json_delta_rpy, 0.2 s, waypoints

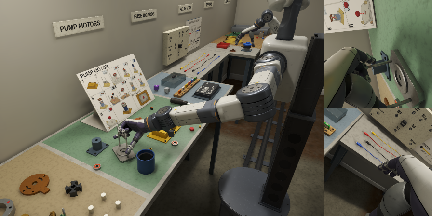R 305 -469 256, 0 0 -100, 100 0 0, 96, tips 15 -12 123, 21 106 124, 4 106 125, -13 107 122, -28 104 102. L 510 672 51, 36 74 -57, -90 44 0, 72, tips 15 13 123, 16 -105 124, 6 -43 74, -10 -40 66, -22 -39 60. Camera 5 1210 608, 44 -76 -48, -86 -51 0

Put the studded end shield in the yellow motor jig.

{"right": {"position": {"x": -0.1, "y": 0.0, "z": 0.0}, "rotation": {"roll": 0.0, "pitch": 0.0, "yaw": -0.9}}, "left": {"position": {"x": 0.0, "y": -0.2, "z": 0.1}, "rotation": {"roll": 0.0, "pitch": 0.0, "yaw": 0.5}, "grip": 0.69, "thumb": {"thumb_x": 0.0, "thumb_y": -5.0, "thumb_z": 1.0}, "index": {"index_x": 0.0, "index_y": 4.0, "index_z": 1.0}, "middle": {"middle_x": 0.0, "middle_y": 0.0, "middle_z": -0.1}, "ring": {"ring_x": -0.3, "ring_y": -0.4, "ring_z": 0.8}, "little": {"little_x": 0.3, "little_y": -0.1, "little_z": 0.0}}}
